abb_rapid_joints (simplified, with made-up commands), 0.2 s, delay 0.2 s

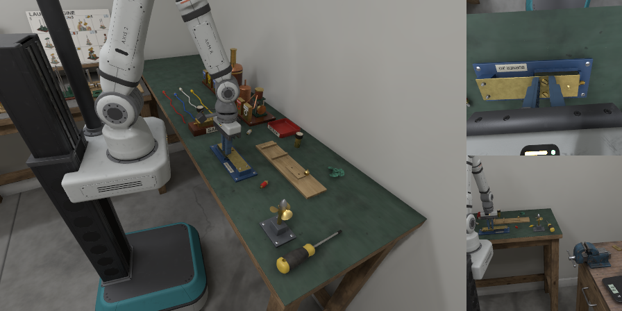R joints 10 16 143 0 22 -24, 373 -55 922, 0 0 -100, -25 97 0, 14. Torso joints 529. Camera 199 -725 1426, 23 76 -61, 96 -26 3
MoveAbsJ [9.9,15.7,142.5,-0.2,21.7,-23.9], v10, fine, tool0;
g_MoveTo 14.4;
Set_torso [529.2];

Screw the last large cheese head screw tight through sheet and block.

MoveAbsJ [9.9,15.8,142.3,-0.5,22.1,-79.1], v10, fine, tool0;
